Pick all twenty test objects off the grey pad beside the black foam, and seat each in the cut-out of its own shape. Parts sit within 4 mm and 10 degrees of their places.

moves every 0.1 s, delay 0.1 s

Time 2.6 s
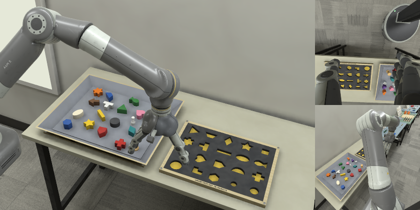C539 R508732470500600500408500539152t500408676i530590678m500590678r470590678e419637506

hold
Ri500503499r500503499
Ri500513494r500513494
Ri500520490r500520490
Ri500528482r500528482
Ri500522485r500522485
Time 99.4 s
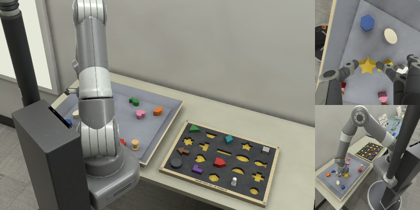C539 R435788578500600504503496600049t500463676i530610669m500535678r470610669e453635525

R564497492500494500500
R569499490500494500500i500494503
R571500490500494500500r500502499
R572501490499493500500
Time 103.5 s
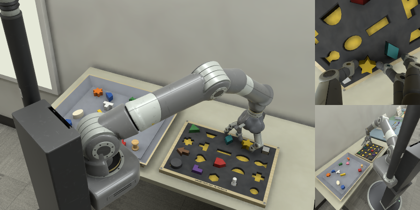C539 R606800549498600503447496585049t500463676i530601673m500535678r470609670e546676492

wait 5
R500501500t500503499m500496499r500501499
Rt500499500m500499500r500501500
Rt500498500m500502500
Rt500497500m500503500r500501499
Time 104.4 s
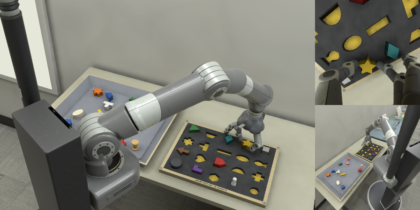C539 R606800550498600503447497585051t500462676i530601673m500536678r470608670e546676493

R500499499t500495500m500504500
R500495499t500494500i500507496m500504500r500504497
R500487500i500514491r500510493
R498479501t500501500i500523484m500499500r500515488
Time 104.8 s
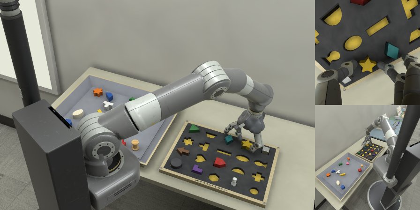C539 R606797549498600503447496585059t500457676i530606670m500540678r470612667e546674492

R491476504500498500500t500505500i500515489m500493499r500510492
R483478507500496500500t500503500i500511491m500497500r500507494
R471486512500493500500t500502500i500503497m500496500r500504496
R460493516499490500500t500501500i500503498m500501500r500505496
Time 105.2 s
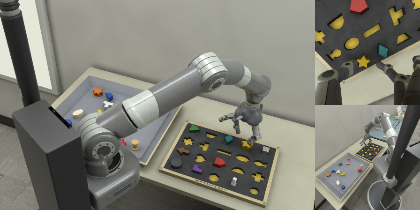C539 R598788553498600503442496581053t500460676i530623658m500536678r470622659e542664492

R450498519499488500500m500501500
R445499522500487501500
R443499522500486501500
R443500522500486500500
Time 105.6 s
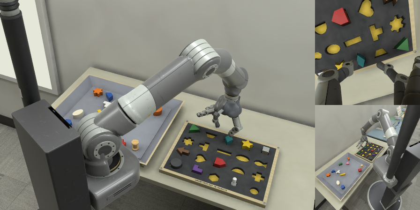C539 R575788563498600502427497568053t500460676i530625657m500537678r470625657e535656497

R443500523500486500500e485490513
R443500523500486501500
R443500522500487501500
R443500522500486500500
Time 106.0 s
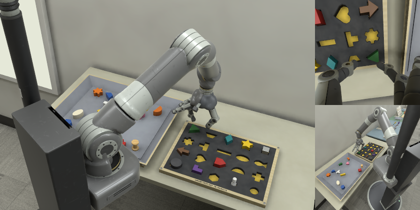C539 R550788574497600502414497551053t500461676i530625657m500537678r470625657e528652504

R443499523500486500500
R443500522500487501500
R444500522500487501500
R443500522500486500500
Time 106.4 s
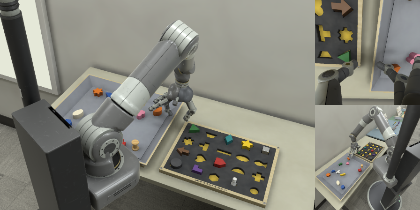C539 R524788584497600501405496532053t500461676i530625657m500537678r470625657e519650513

R443500522500486500500
R444500522500486500500
R447500521500487500500
R451501519500489500500
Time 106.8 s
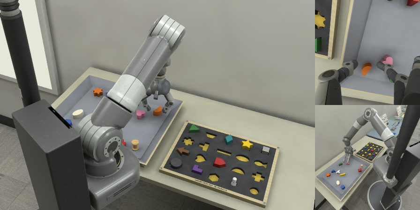C539 R500788595497600500401497511053t500461676i530625657m500537678r470625657e509651523

R462503515500491500500
R474505510500493501500
R486508505
R495509502
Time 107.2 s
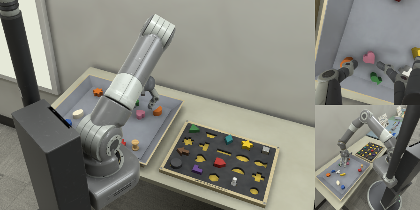C539 R487790600496600499400496500053t500461676i530625657m500537678r470625657e504655529

R499507501
R500504500500499500500
hold
hold
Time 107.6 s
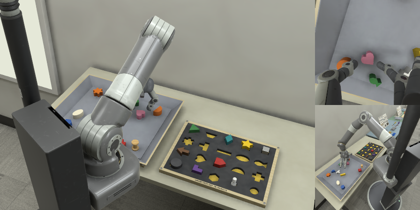C539 R487792600496600499400496499053t500461676i530625657m500537678r470625657e504656530

hold
R500503500
R500506500
R500511499
R500515500t500504500m500496500
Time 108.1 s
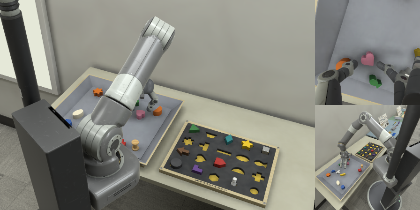C539 R487795600496600499400496499053t500461676i530625657m500537678r470625657e504658531

R499513500t500505500m500495500
R499509500
R500504500t500505500m500495500
Rt500505500m500496500
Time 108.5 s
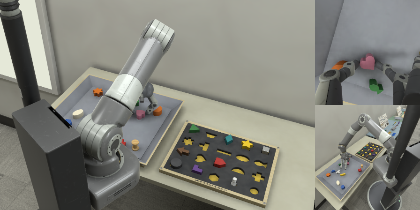C539 R486799600496600499400496499043t500465676i530625657m500532678r470625657e504661532

Rt500505500m500496500
Rt500501500m500499500
R500497500t500503499i500498502m500494498r500497503
R501494500t500504499i500493506m500492498r500493506
R501486499500501500500t500505499i500492507m500491498r500493506
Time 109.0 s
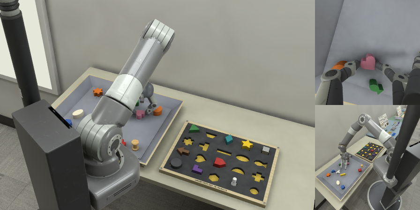C539 R486799600496600499400496499040t500467676i530624658m500530678r470624658e504660532

R501479498500502500500i500492507r500492506
R504477495500506500500i500493506r500492506
R509479490500511500500i500494504r500492506
R516485484500518500500i500496503r500492505
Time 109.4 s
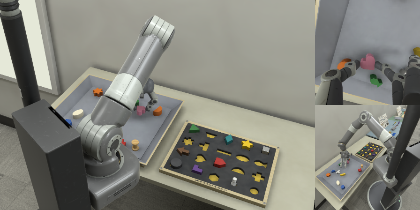C539 R488790599497600500400497507039t500467676i530615666m500529678r470614666e504652527

R523492478500524500500r500493504
R526497474500529500500
R529500471499532500500i500501499r500494503
R529500470499533501500r500494503
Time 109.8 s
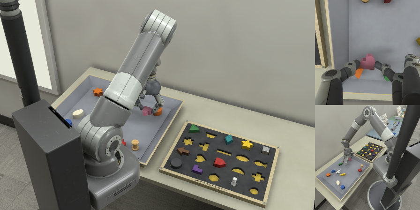C539 R498787588497600502411497545039t500467676i530611669m500529678r470606671e505644519

R530500471500533500500
R530500471500532500500
R529499471500532500500
R530499470499533500500
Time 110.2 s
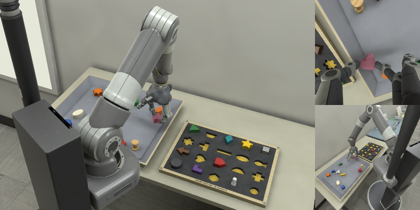C539 R511787575498600503445496583039t500467676i530606671m500529678r470601673e506639512

R530500470499533500500
R529500471500532500500
R529500471500532500500
R529500471500533499500
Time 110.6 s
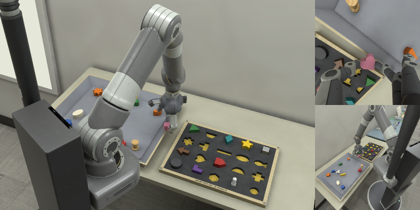C539 R524787561499600504493496600039t500467676i530606672m500529678r470601673e507635506

R529500470499533500500
R529499471499533500500
R530500471500533500500
R529500471500532499500
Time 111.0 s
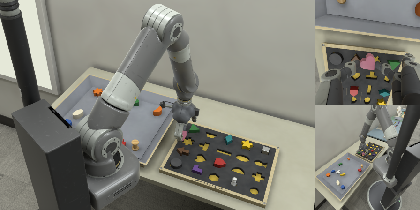C539 R537787548501600503544497590039t500467676i530606672m500529678r470601673e508633502

R529500471500532499500
R526502473500530500500
R524505476500527500500
R519509482499521500500
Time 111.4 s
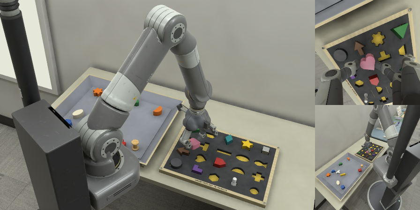C539 R549788535503600502581496558039t500467676i530606672m500529678r470601673e511633500

R512513488499514500500
R506515494500507499500
R502514498500502499500
R501508499
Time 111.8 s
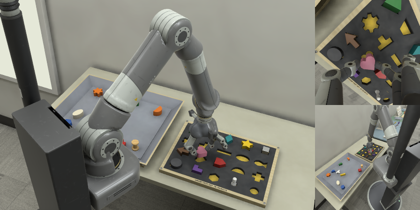C539 R553794530503600501591497542039t500467676i530606672m500529678r470601673e515637502

R500504500
hold
hold
hold
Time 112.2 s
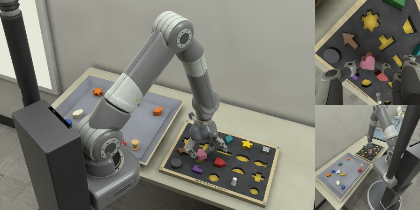C539 R553795530503600501591496542039t500467676i530606672m500529678r470601673e515638502

R500500500
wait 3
R500501500501501500500
R500503500
R500506500
R500507501500500501500
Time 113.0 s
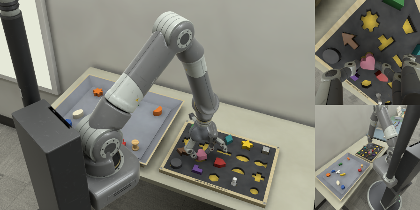C539 R554796530504600502591496541039t500467676i530606672m500529678r470601673e516639503

R499507500
R499506499
R500504500
hold
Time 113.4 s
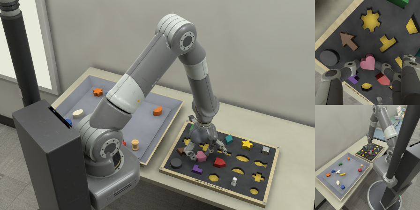C539 R553799530503600502591497541039t500467676i530606672m500529678r470601673e518641503

hold
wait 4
R500501500t500503499i500503498m500497499
Rt500501500i500501500m500499500
Rt500498500m500501500
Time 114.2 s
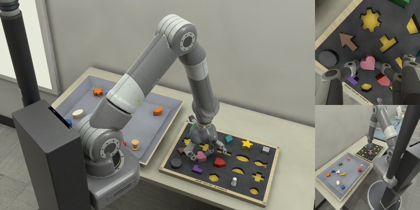C539 R553800530503600502591497541040t500467676i530606672m500530678r470601673e518641503

Rt500497500m500502500
R500499499t500495500i500499500m500504500
R499495499t500495500i500498502m500504500
R498487501i500503499r500506497
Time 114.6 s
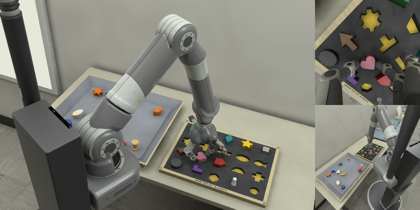C539 R553799530503600502591497541047t500464676i530605672m500534678r470601673e518640503

R496481502t500505500i500520485m500495500r500524484
R488480506t500505500m500497500
R480482512500499500500t500504500i500512490m500494499r500514490
R468489518t500502500i500506495m500497500r500506495
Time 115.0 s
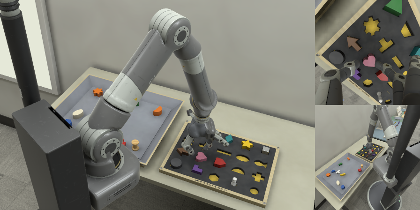C539 R548790533503600502591496542041t500467676i530623659m500531678r470623659e510634502

R458496523499499500500t500505500m500495500
R452499525m500496500
R449500527500499500500t500505500m500495500
R449500527500498500500t500501500m500499500
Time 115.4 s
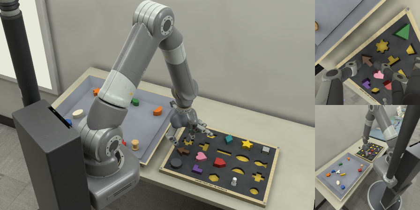C539 R528789545503600502590496543032t500471676i530625657m500526678r470624658e497632510

R449500528t500503499i500498501m500495499r500499500
R449500528500499501500t500503500i500500499m500498500r500501499
R449500527500499501500t500502499i500499501m500497499r500501499
R449500527500498500500t500504499i500496504m500494498r500499501
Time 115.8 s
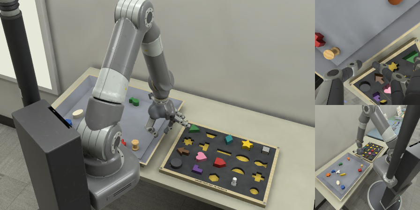C539 R505789558503600501589497545026t500474675i530624657m500523677r470621660e482632518

R449500527t500500501i500501500m500499500r500503497
R448500527t500502500i500497503m500496499r500501499
R449500527501499500500t500498501i500503497m500503502r500504496e471505509
R449500527501498500500t500500501m500503501r500505496
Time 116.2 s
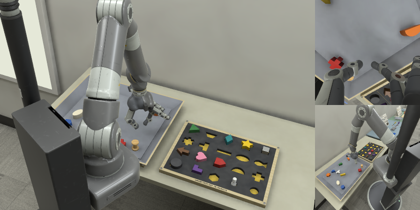C539 R483789571503600501589496546022t500475675i530623659m500520677r470620661e467634523

R449499528500498501500i500502498
R449499528i500504496
R450500527500499500500r500501499
R450500527501498500500
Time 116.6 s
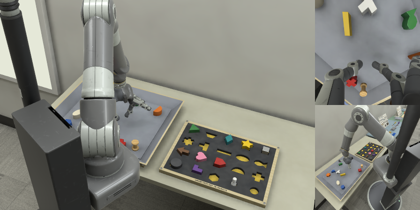C539 R460789584503600501588497548025t500474676i530622660m500523678r470625657e454638528

R451500526
R459502522
R467503517500499500500
R479505511
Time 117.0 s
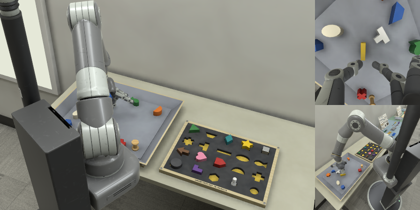C539 R442790594503600501587496549025t500474676i530622660m500523678r470625657e443644531

R489506506
R496505503
R499502501
hold
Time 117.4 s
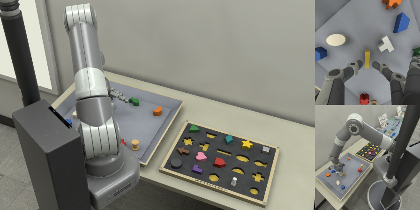C539 R439792596503600501587496550025t500474676i530622660m500523678r470625657e441647533

hold
hold
R500503500
R500506499500499500500
R501511499
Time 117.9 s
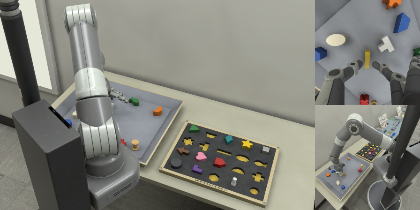C539 R439793596503600501587496550025t500474676i530622660m500523678r470625657e441647533

R501514500t500505499i500503497m500496500
R500512500t500506499
R500509500m500496500
Rt500505500m500496500
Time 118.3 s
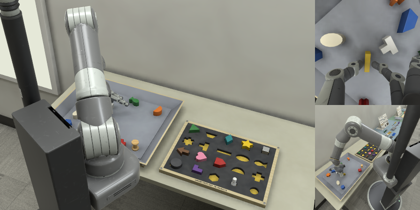C539 R439799596503600501586497551019t500478676i530621660m500520678r470625657e441651536

Rt500505500m500496500
Rm500496500
Rt500501500m500499500
R500498500t500503499i500501499m500494498r500497503
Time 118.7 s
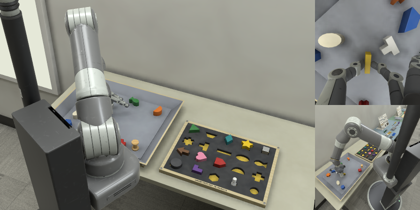C539 R439799596503600501586496550013t500482676i530621660m500518678r470625657e441651536

R500494500t500504498i500497502m500492497r500493506
R501486500t500505498i500494504m500491497r500493506
R503479499i500495504r500492506
R509477496500499500500i500498502r500492506
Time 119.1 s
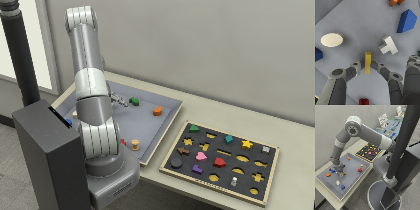C539 R439795596503600502586496550012t500482676i530613667m500517678r470619662e442647533

R518479493500497500500r500492506
R531485489500496500500i500500499r500492505
R542493485500495500500i500499500r500493504
R550498482500494500500i500497502r500495503
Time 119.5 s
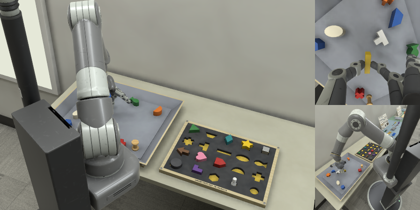C539 R449787592503600502584496555012t500482676i530611668m500517678r470609669e450639529

R555499481499493500500i500493504r500494503
R556499480499493500500
R556500480499493500500
R556500480500493500500i500496502r500497501
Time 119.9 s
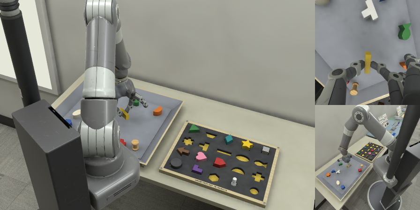C539 R473787583503600502577496563012t500482676i530604672m500517678r470602673e466635525

R556500480500493500500i500496502r500498501
R556500479499494500500
R556500480500494500500
R556500480500493500500
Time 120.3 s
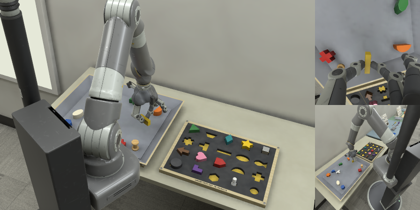C539 R498787573502600502570497571012t500482676i530601673m500517678r470600673e482634520

R557499480500493500500
R556499480500493500500
R556500480500493499500
R556500480500493499500
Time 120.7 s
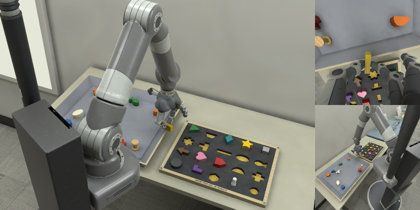C539 R523786563502600503561497579012t500482676i530600674m500517678r470600674e498634513

R556500480500493500500
R556500480500493500500
R556500480500493500500
R556500480500494500500
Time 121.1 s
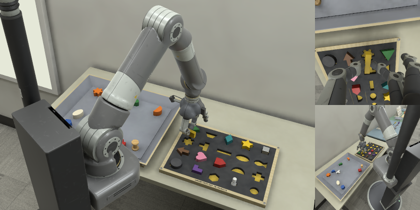C539 R548787553502600503552496586012t500482676i530600674m500517678r470600674e513638504

R555500480500493499500
R552502481500494499500
R546505483500495500500
R535509488500496500500
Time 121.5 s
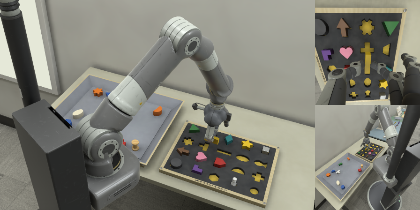C539 R572787544501600503543497590012t500482676i530600674m500517678r470600674e526644497

R524513492500497499500
R512515496
R504514499
R501509499
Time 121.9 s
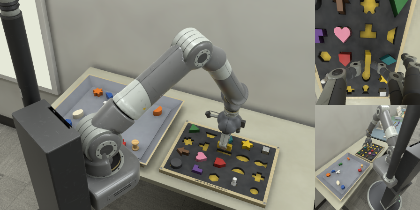C539 R581793541501600503539497592012t500482676i530600674m500517678r470600674e531650496

R500504500
hold
R500500500500499500500
R500500500
